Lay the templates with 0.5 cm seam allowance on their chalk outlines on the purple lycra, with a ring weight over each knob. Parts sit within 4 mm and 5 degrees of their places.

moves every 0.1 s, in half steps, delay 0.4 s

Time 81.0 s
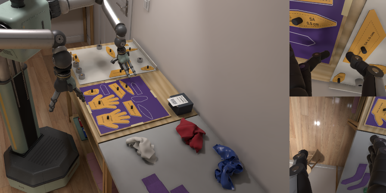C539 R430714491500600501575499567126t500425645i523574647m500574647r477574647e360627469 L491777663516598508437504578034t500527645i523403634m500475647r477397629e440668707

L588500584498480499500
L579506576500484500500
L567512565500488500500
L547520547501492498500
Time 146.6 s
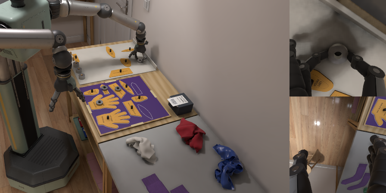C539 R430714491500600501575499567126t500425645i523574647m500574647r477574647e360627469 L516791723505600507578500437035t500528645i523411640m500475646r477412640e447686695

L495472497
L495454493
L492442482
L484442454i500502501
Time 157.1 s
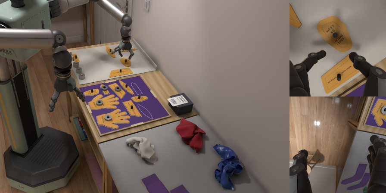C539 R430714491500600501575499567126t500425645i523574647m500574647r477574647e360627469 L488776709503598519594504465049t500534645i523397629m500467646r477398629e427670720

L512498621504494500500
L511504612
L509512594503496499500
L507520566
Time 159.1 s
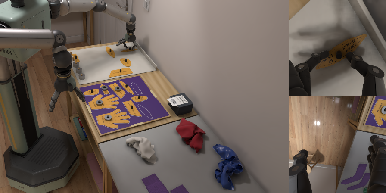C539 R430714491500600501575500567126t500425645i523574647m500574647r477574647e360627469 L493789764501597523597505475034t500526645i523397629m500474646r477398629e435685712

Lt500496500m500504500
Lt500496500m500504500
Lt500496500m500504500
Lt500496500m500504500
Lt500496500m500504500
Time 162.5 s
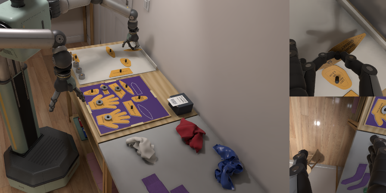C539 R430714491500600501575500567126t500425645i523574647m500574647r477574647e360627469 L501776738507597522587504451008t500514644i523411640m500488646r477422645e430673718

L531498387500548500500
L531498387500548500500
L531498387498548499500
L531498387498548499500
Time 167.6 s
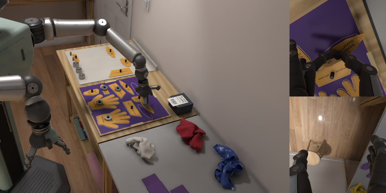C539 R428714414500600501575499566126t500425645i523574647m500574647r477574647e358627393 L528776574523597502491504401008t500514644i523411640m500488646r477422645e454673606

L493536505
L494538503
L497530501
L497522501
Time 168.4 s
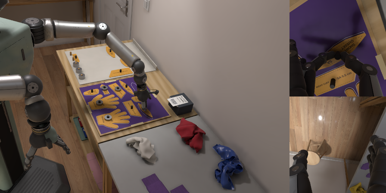C539 R428714414500600500575499566126t500425645i523574647m500574647r477574647e358627393 L527787576523597502491504401008t500514644i523411640m500488646r477422645e454678604

Lt500491497m500513495r500501500
Lt500497499m500505499r500501500
Lt500501500m500499500r500499500
Lr500499500
Lt500501500
Lt500501500m500500499
Lt500503500m500498500
Lm500497500
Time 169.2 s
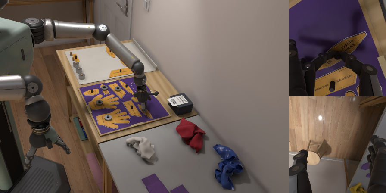C539 R428714414500600500575499566126t500425645i523574647m500574647r477574647e358627393 L527788576523597502491504401011t500515645i523411640m500486646r477421645e454679604

Lm500498500
Lt500502500i500493495m500498500r500489494
Li500490492r500486492
Li500491493r500486492
Lt500501500i500493494r500487491
Li500493494r500490492
Li500493494r500493494
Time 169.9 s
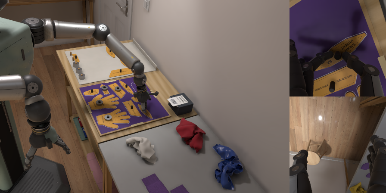C539 R428714414500600500575499566126t500425645i523574647m500574647r477574647e358627393 L527789576523597502491504401018t500518645i523408638m500483646r477416642e454679604

L497496501t500502500i500496496m500497500r500496496
L497482501t500506500i500496497m500494500
L496464503t500507500m500493500r500498499
L487454511500498500500
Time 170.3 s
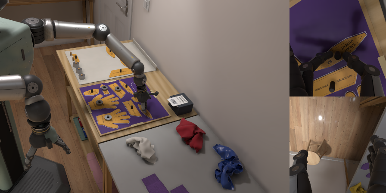C539 R428714414500600500575499566126t500425645i523574647m500574647r477574647e358627393 L527789576523597502491504401019t500519645i523402633m500483646r477401632e454679604

L475452525500494500500
L451462551501486503500
L428474572501480503500
L417486584500476504500
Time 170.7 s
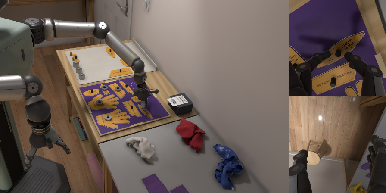C539 R428714414500600500575499566126t500425645i523574647m500574647r477574647e358627393 L527784576523597502491504401030t500524645i523398629m500477646r477397629e453677606

L412494588500472504500
L413498586500470504500
L415498587500468504500
L415498587498466503500
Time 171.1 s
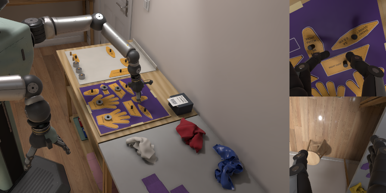C539 R428714414500600501575499566126t500425645i523574647m500574647r477574647e358627393 L514777589521598505503505400034t500526645i523397629m500475646r477397629e447672620

L414498585497466505500
L413498586499464506500
L412498588500462504500
L414498589498460503500
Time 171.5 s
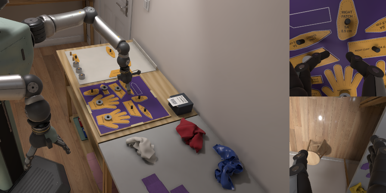C539 R428714414500600500575499566126t500425645i523574647m500574647r477574647e358627393 L496776608517598509526504404034t500527645i523397629m500475646r477397629e432672638

L415498587497460505500
L413498586497460505500
L414498585497460505500e409514527
L413498586497460505500e409516523
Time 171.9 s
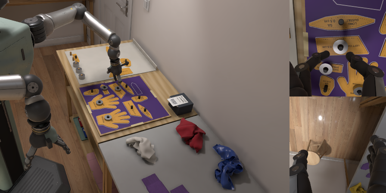C539 R428714415500600500575499566126t500425645i523574647m500574647r477574647e358627393 L476776628511599511552504415034t500527645i523397629m500475646r477397629e414673652

L415500587496460503500e418504516
L414498589496462503500e421494511
L413498586496462503500e425490506
L414498585496462503500e436482503
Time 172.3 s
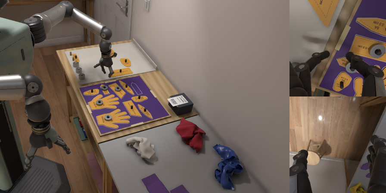C539 R428714415500600500575499566126t500425645i523574647m500574647r477574647e358627393 L457777647504599511576504435034t500527645i523397629m500475646r477397629e394675660

L414498589496462503500e436488499
L415498587497464501500
L413498586497466501500
L412496588497466501500e456496496
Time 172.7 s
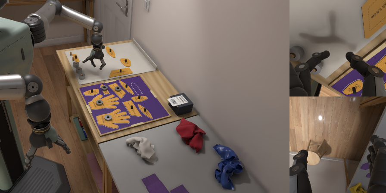C539 R428714415500600500575499566126t500425645i523574647m500574647r477574647e358627393 L438777666499600508591504460034t500527645i523397629m500475646r477397629e375675662

L411498590497468501500e463500496
L412500588496470500500e474504497
L416500586497472501500e488502498
L422506578497478501500e501502498
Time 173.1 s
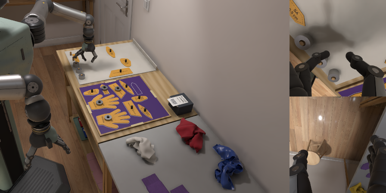C539 R428714415500600500575499566126t500425645i523574647m500574647r477574647e358627393 L419777686496600504599504486034t500527645i523397629m500475646r477397629e361672662

Re502500501 L432512568500482500500e508508502
L453520547e509514500
L471524527500496500500
L487518511
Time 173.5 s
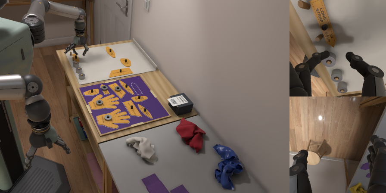C539 R428714415500600500575499566126t500425645i523574647m500574647r477574647e359627393 L400777705496600500600504508034t500527645i523397629m500475646r477397629e355673661

hold
hold
hold
L497498498
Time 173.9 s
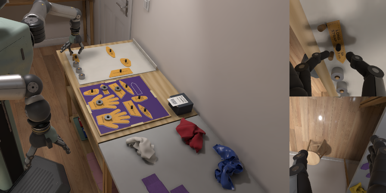C539 R428714415500600500575499566126t500425645i523574647m500574647r477574647e359627393 L391782715496600499599504515034t500527645i523397629m500475646r477397629e358675661

hold
hold
L499500497
hold
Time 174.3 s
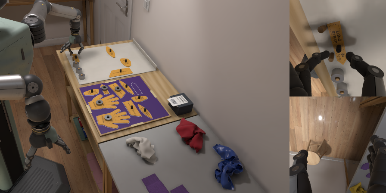C539 R428714414500600500575499566126t500425645i523574647m500574647r477574647e359627393 L391782715496600499599504515034t500527645i523397629m500475646r477397629e358676661

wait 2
L497510496t500497500m500502500
L497522496503500499500t500495500m500504500
L499528497
L497526498t500495500m500504500
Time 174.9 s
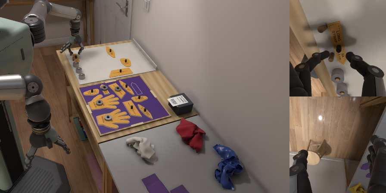C539 R428714415500600500575499566126t500425645i523574647m500574647r477574647e359627393 L391783714496600499599505515034t500527645i523397629m500475646r477397629e358676661

L500518500t500495500m500504500
L497510501m500504500
L498504499t500496500m500504500
Lt500496500m500504500
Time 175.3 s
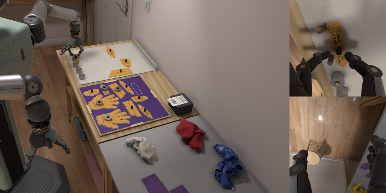C539 R428714415500600500575499566126t500425645i523574647m500574647r477574647e359627393 L391787714496600500599504515027t500523645i523397629m500478646r477397629e358678661

L497498498t500496500m500504500
Lt500496500m500504500
Lt500496500m500504500
Lt500499500m500501500
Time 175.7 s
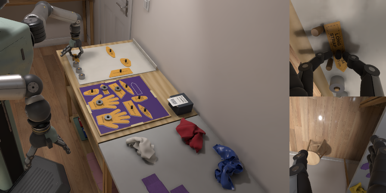C539 R428714415500600500575499566126t500425645i523574647m500574647r477574647e359627393 L391790714496600500599504515018t500518645i523397629m500483646r477397629e359679661

Lt500496498i500502502m500507497r500501501
Lt500491496i500506505m500514494r500505504
Lt500488495m500518492r500507506
Li500506505r500506505
L498496499t500488495i500506505m500518492r500506505
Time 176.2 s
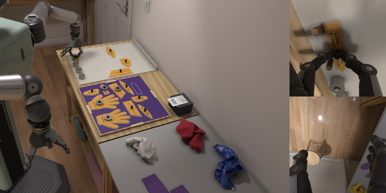C539 R428714415500600500575499566126t500425645i523574647m500574647r477574647e359627393 L391790714496600500599504515011t500515645i523397629m500486647r477397629e359679661

L498482499i500506505r500506505
L498466499i500507505r500507505
L502454497
L511452488500498500500e487484499
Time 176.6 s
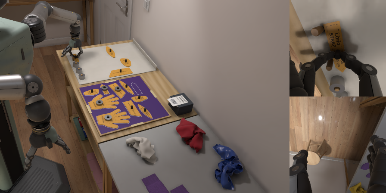C539 R428714415500600500575499566126t500425645i523574647m500574647r477574647e359627393 L391790714496600500599504515008t500513644i523403634m500488646r477403634e359679661

L536458472500482500500i500503502r500503502
L564468455498464499500e511490501
L586482440498448499500e530488508
L595492432499436502500e544488504
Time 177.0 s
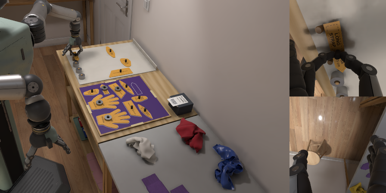C539 R428714415500600500575500566126t500425645i523574647m500574647r477574647e359627393 L392784714496600500599504515008t500513644i523411640m500488646r477410639e357676661

L598496431500428500500e549494507
L594498434500424500500e553498504
L588498437498424499500e553504504
L584498439498424499500
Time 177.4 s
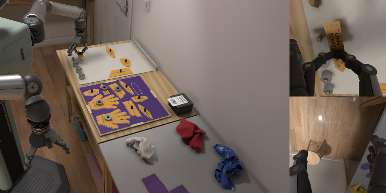C539 R428714415500600500575499566126t500425645i523574647m500574647r477574647e359627393 L405777705496600499592504539008t500513644i523413641m500488646r477413641e359673661

L581496442500424500500e553508500
L577498444500426500500e554504498
L580498444498424499500
L580498444500424500500
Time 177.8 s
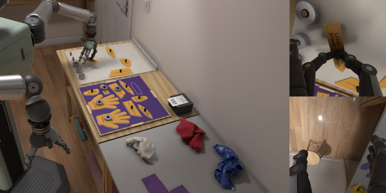C539 R429714415500600500575500566126t500425645i523574647m500574647r477574647e359627393 L426777691497600497557504582008t500513644i523413642m500488646r477413641e370673662

L576496446500424500500
L576496446500424500500
L577498444500426500500
L578498443500426500500
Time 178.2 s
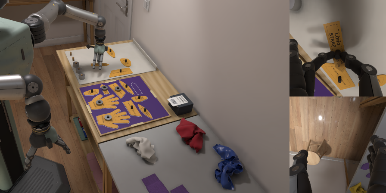C539 R428714415500600500575500566126t500425645i523574647m500574647r477574647e358627393 L445777678500600496503504600008t500513644i523413642m500488646r477413641e381675662

L580498444499424497500
L583496441499424497500
L585496438500424500500
L589498435500424500500e596490451
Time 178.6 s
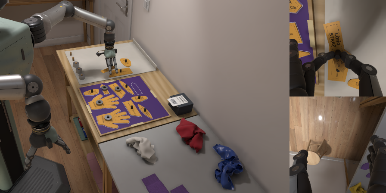C539 R428714415500600500575499566126t500425645i523574647m500574647r477574647e358627393 L463777666502600496449504586008t500513644i523413642m500488646r477413641e395675659

L594498434500428500500e599490438
L598500431500430500500
L591506436500440500500
L575514443501454498500
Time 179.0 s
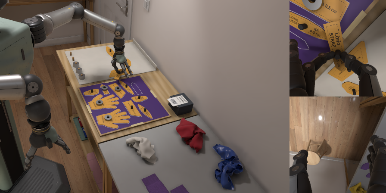C539 R428714415500600500575499566126t500425645i523574647m500574647r477574647e358627393 L482777653504600498410504544008t500513644i523413642m500488646r477413641e412674652

L549524461501474498500
L525528480
L508518493499498497500
hold
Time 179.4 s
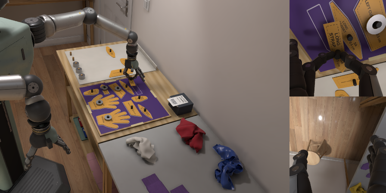C539 R429714414500600500575499566126t500425645i523574647m500574647r477574647e358627393 L503778639504600500400504494008t500513644i523413642m500488646r477413641e433674637

hold
L497496498
hold
L497504498
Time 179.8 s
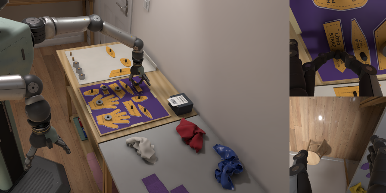C539 R429714414500600500575499566126t500425645i523574647m500574647r477574647e358627393 L511783634504600500402504482008t500513644i523413642m500488646r477413641e441678628

L497514498
L496518500
L496516500
L496512500
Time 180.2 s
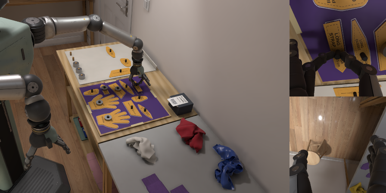C539 R428714415500600500575499566126t500425645i523574647m500574647r477574647e358627393 L511783634505600500402505482008t500513644i523413642m500488646r477413641e440678629

L498506499
hold
hold
hold
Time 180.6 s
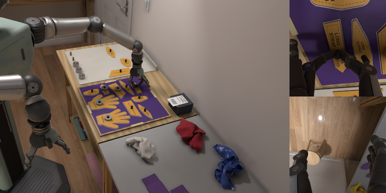C539 R428714415500600500575499566126t500425645i523574647m500574647r477574647e358627393 L511787634505600500402505482008t500513644i523413642m500488646r477413641e441680628

hold
Lt500494498m500509497
Lt500501500m500501500
Lm500499500
Lt500501500
Lm500499500
Lt500501500
Lt500503500m500497500
hold
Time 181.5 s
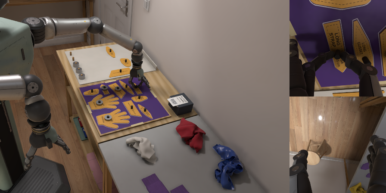C539 R428714414500600500575499566126t500425645i523574647m500574647r477574647e358627393 L511788634505600500402505482012t500515645i523413642m500486646r477413641e441681627

Lt500503500i500497498m500498500r500497498
Li500492494r500492494
Li500489492r500492494
Lt500501500i500489491r500491493
Lt500501500i500491493m500499500r500491493
Lr500493494
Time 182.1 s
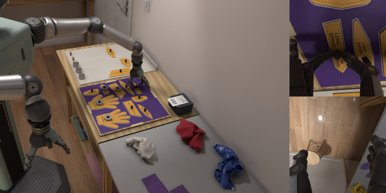C539 R428714415500600500575499566126t500425645i523574647m500574647r477574647e358627393 L511789634505600500402505482018t500518645i523412641m500483646r477412640e441681627

Li500497497
Li500499499
Li500499499
L497496498i500497497r500498498
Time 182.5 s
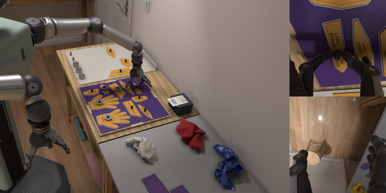C539 R428714415500600500575499566126t500425645i523574647m500574647r477574647e358627393 L511789634505600500402505482019t500519645i523399631m500482646r477400632e441681627

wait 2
Lr500497498
Li500498498
L497494501t500502500m500498500r500496496
L497480501t500506500m500494500r500496496
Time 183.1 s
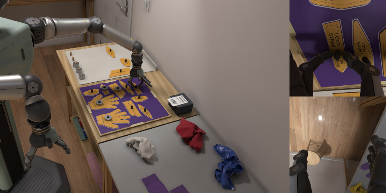C539 R428714415500600500575499566126t500425645i523574647m500574647r477574647e358627393 L511788634505600500402505482020t500519645i523400631m500482646r477403634e441681627

L496464500t500509500m500491500r500497497
L484454505502498501500t500511500m500489500
L464454515t500512500m500489500
L435462530499498502500t500512500m500489500
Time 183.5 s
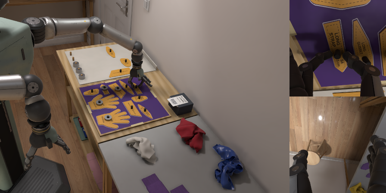C539 R428714414500600500575499566126t500425645i523574647m500574647r477574647e358627393 L511788634505600500402505482022t500520645i523401632m500481646r477400631e441681627

L408474542t500510500m500491500
L391484551500496500500t500507500
L388492552499494502500
L388496552499494502500i500496496
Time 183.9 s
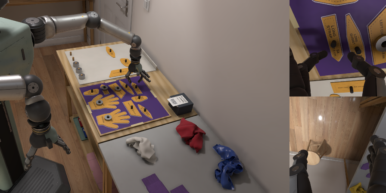C539 R429714414500600500575499566126t500425645i523574647m500574647r477574647e358627393 L506779636505600501402505481046t500532645i523401632m500469646r477398629e437676633

L389498550499494502500m500499500
L387498551501494503500i500497498e398506539
L387496551501494503500e396512531
L387496551499494502500i500497497e397512525
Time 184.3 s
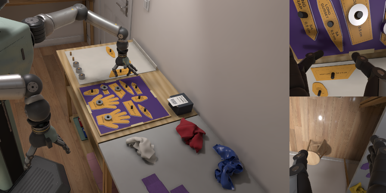C539 R428713415500600500575499566126t500425645i523574647m500574647r477574647e358627393 L482776647504600501403504478060t500540645i523401632m500462646r477398629e416674650

L387496554499494502500e397504516
L388498552499494502500e401502509
L389498550501494503500e405500502
L388496552501494503500e408498497
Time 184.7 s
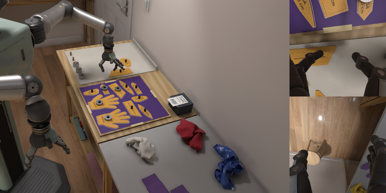C539 R428714414500600500575499566126t500425645i523574647m500574647r477574647e358627393 L458776659503600501404503473061t500540645i523399631m500461646r477398629e392675660

L388496552499496502500e409492490
L388498552499496502500e417492488
L391498551499494502500e423486482
L398502548e435488485
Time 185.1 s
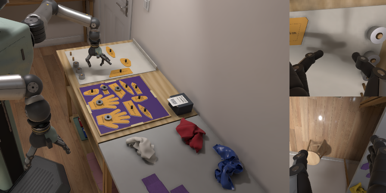C539 R428713415500600500575499566126t500425645i523574647m500574647r477574647e358627393 L433776671501600501405501469061t500540645i523397629m500461646r477398629e368675662

L410508542502498501500e447492484
L435516530502498501500
L461518517
L480514507
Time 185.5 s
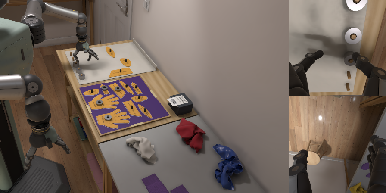C539 R428713415500600500575499566126t500425645i523574647m500574647r477574647e358627393 L409776682500600500406500465061t500540645i523397629m500461646r477398629e349673659

hold
L496498500
hold
L497500498t500498500m500502500
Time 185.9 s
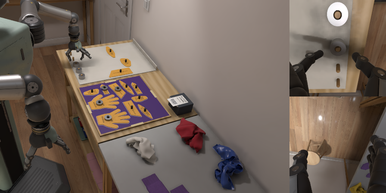C539 R428714414500600500575499566126t500425645i523574647m500574647r477574647e359627393 L397780688500600500406500465061t500540645i523397629m500461646r477398629e341673657

L498512499t500495500m500505500
L499524502498500499500
L501528503t500495500m500505500
L499528502t500495500m500505500
L498520499t500495500m500505500
